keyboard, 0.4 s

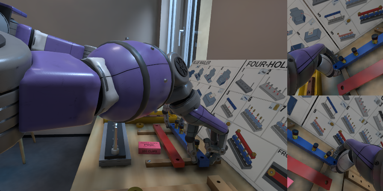R 148 218 392, 0 100 0, 99 0 14, 21, tips 15 28 125, 24 64 126, 7 64 126, -10 40 66. L 116 217 615, 0 100 0, -99 0 -14, 21, tips 15 -28 125, 25 -64 126, 6 -64 126, -10 -40 66. Base. Camera 247, 1 19 98, 100 -4 0

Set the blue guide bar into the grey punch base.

R> x17 thumb 3 26 -10 index -2 -15 -5 middle -1 -12 -6 ring 0 0 -4 L> x17 thumb 3 -27 -11 index -2 11 -4 middle -1 12 -6 ring 0 0 -4
